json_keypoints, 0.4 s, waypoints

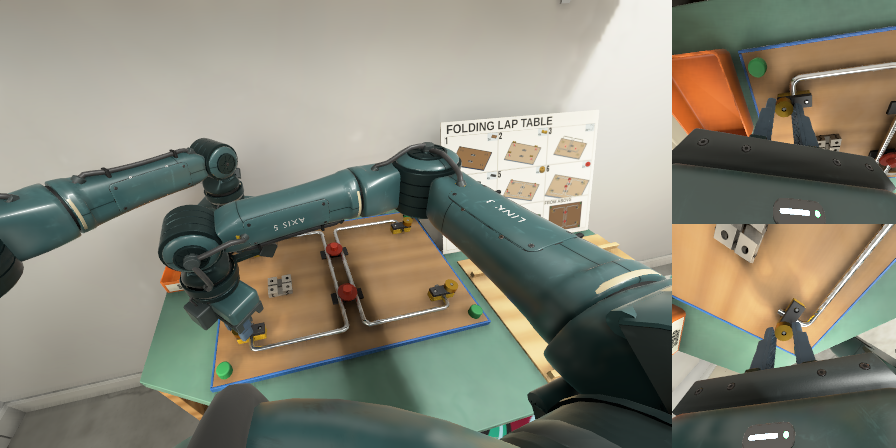R 362 59 52, -1 0 -100, -78 -63 1, 24. L 561 39 52, -1 -1 -100, -45 -89 1, 24. Base. Head -19 41. Camera 109 -27 469, 71 -24 -66, -32 -95 0
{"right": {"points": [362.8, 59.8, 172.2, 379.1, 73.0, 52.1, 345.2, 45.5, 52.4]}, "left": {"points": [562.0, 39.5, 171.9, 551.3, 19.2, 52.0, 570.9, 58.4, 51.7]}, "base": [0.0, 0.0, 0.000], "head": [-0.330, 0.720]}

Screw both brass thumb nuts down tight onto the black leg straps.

{"right": {"points": [362.7, 59.8, 172.3, 382.5, 80.3, 52.1, 341.7, 38.2, 52.5]}, "left": {"points": [561.9, 40.1, 171.9, 552.7, 14.0, 52.0, 570.6, 64.8, 51.7]}}
